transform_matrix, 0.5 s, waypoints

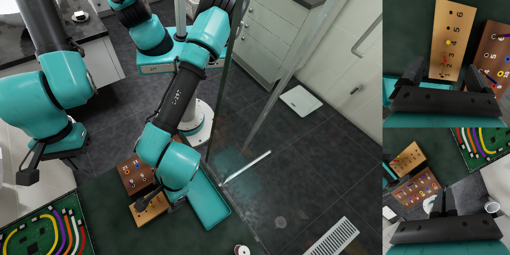R 699 -324 194, 27 1 -96, 7 -100 1, 4. L 771 -126 42, 14 -29 -95, -90 -43 0, 86. Camera 890 -66 630, -50 7 -86, 13 99 0
right matrix: 0.959 0.071 0.273 0.699 0.070 -0.997 0.013 -0.324 0.273 0.006 -0.962 0.194; gripper: 0.004
left matrix: 0.404 -0.904 0.136 0.771 -0.856 -0.427 -0.291 -0.126 0.321 0.001 -0.947 0.042; gripper: 0.086

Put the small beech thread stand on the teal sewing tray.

right matrix: 0.959 0.071 0.273 0.699 0.070 -0.997 0.014 -0.324 0.274 0.006 -0.962 0.194; gripper: 0.000
left matrix: 0.404 -0.904 0.139 0.771 -0.856 -0.427 -0.292 -0.127 0.323 -0.001 -0.946 0.030
